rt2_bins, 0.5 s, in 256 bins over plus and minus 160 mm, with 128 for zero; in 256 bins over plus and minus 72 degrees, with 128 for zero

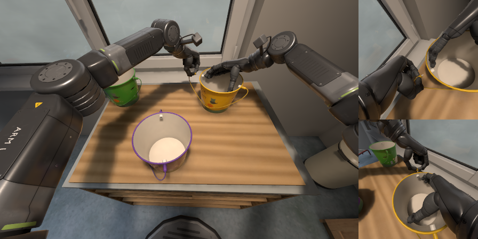R 682 -67 124, -36 45 -82, 79 62 0, 96, tips 13 -12 122, 21 122 114, 4 120 115, -12 124 110, -28 117 92. L 753 36 126, -8 -17 -98, -90 45 0, 0, tips 19 -37 106, 19 -54 108, 6 -45 62, -11 -43 56, -22 -42 51. Base. Head 9 34. Camera 230 12 461, 61 12 -78, 14 -99 -4

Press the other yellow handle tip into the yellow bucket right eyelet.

0 128 128 126 128 128 128 0 128 124 125 128 129 127 128 129 127 128 128 128 128 128 128 128 128 128 128 128 128 255 128 128 128 128 128 128 128 128 128 128 128 128 128 128 128 128 128 128 128 128
